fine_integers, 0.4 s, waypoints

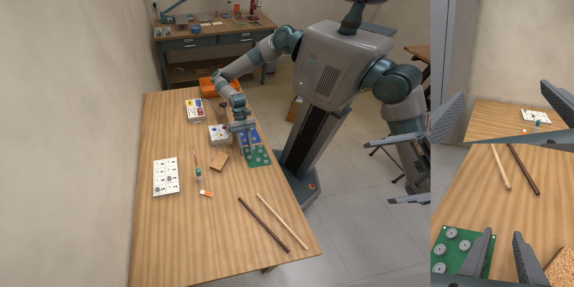R 458 -52 91, 27 64 -72, 92 -39 0, 36. L 457 379 452, 86 -50 -7, -45 -83 34, 128. Base. Camera 932 338 864, -38 -53 -76, -80 61 -2
45845,-5215,9073,-21553,-14233,-8635,3573,45741,37869,45180,19463,-1664,16470,12800,0,0,0

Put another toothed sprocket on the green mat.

57131,-8980,11396,-23670,-11737,-9518,3570,45743,37879,45171,19454,-1677,16477,12800,0,0,-1
